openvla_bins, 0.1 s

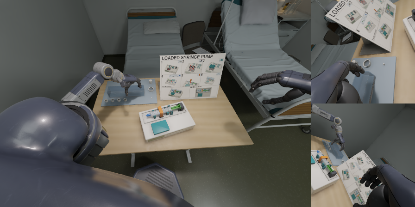R 388 -31 403, -23 35 91, -65 -75 12, 47, tips 15 16 124, 21 78 126, 4 77 125, -13 78 122, -28 80 109. L -145 -88 706, 1 58 81, -71 57 -41, 87, tips 15 4 125, 24 -98 125, 6 -98 126, -10 -40 66, -22 -39 59. Base. Head 26 54. Camera 1495, 0 -59 -81

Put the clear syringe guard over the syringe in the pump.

128 128 128 128 128 128 125 128 128 128 128 128 128 128 128 128 128 128 128 128 128 128 121 124 133 128 116 111 233 128 128 128 128 128 128 128 128 128 128 128 128 128 128 128 128 128 128 128 128
